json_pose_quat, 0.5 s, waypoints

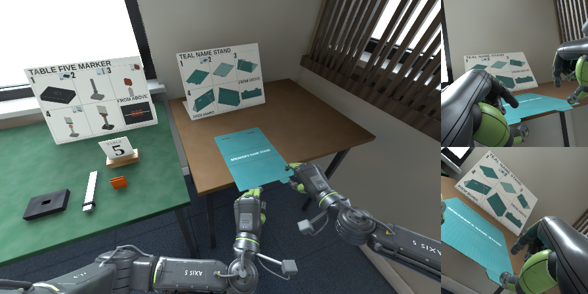R 495 -172 44, 62 24 -74, 66 34 67, 17, tips 15 24 124, 15 69 125, 6 43 74, -10 40 66, -21 39 60. L 411 -81 27, 79 -36 -49, -60 -30 -74, 17, tips 15 -24 124, 15 -69 126, 6 -43 75, -10 -40 66, -22 -39 60. Base. Camera 102 8 535, 71 9 -70, 13 -99 0
{"right": {"position": [0.495, -0.172, 0.044], "rotation": [0.216, 0.498, 0.790, 0.285], "gripper": 0.017, "thumb": [0.015, 0.024, 0.124], "index": [0.015, 0.069, 0.125], "middle": [0.006, 0.043, 0.074], "ring": [-0.010, 0.040, 0.066], "little": [-0.021, 0.039, 0.060]}, "left": {"position": [0.411, -0.081, 0.027], "rotation": [0.147, -0.648, 0.572, -0.481], "gripper": 0.017, "thumb": [0.015, -0.024, 0.124], "index": [0.015, -0.069, 0.126], "middle": [0.006, -0.043, 0.075], "ring": [-0.010, -0.040, 0.066], "little": [-0.022, -0.039, 0.060]}, "base": [0.000, 0.000, 0.000]}

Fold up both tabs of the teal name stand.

{"right": {"position": [0.464, -0.188, 0.030], "rotation": [0.240, 0.485, 0.773, 0.331], "thumb": [0.016, 0.024, 0.124], "ring": [-0.010, 0.040, 0.065]}, "left": {"position": [0.416, -0.079, 0.025], "middle": [0.006, -0.043, 0.074], "little": [-0.021, -0.039, 0.060]}}
